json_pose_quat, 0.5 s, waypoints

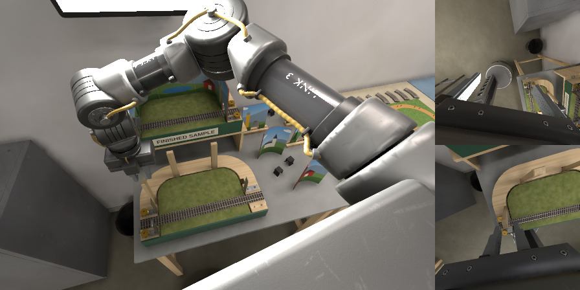R 480 52 241, -1 0 -100, -17 -99 0, 26. L 331 401 497, 0 -1 -100, 82 -57 0, 110. Base. Head -23 52. Camera 119 -28 767, 57 -24 -79, -39 -92 0
{"right": {"position": [0.480, 0.052, 0.241], "rotation": [0.001, -0.996, 0.086, 0.004], "gripper": 0.026}, "left": {"position": [0.331, 0.401, 0.497], "rotation": [0.003, 0.887, 0.462, -0.001], "gripper": 0.110}, "base": [0.000, 0.000, 0.000], "head": [-0.403, 0.907]}

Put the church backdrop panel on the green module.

{"right": {"position": [0.473, -0.138, 0.240], "rotation": [0.001, -0.928, 0.371, 0.003], "gripper": 0.030}, "left": {"position": [0.331, 0.400, 0.498], "rotation": [0.003, 0.887, 0.462, 0.000]}, "head": [-0.401, 0.907]}
